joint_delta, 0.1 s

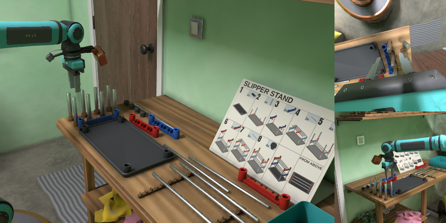R joints -42 -14 111 0 83 20, 394 300 181, 0 0 -100, -37 93 0, 46. Base. Camera 428 -1048 671, 23 88 -41, 97 -25 2

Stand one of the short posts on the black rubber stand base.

R499498523500481501496
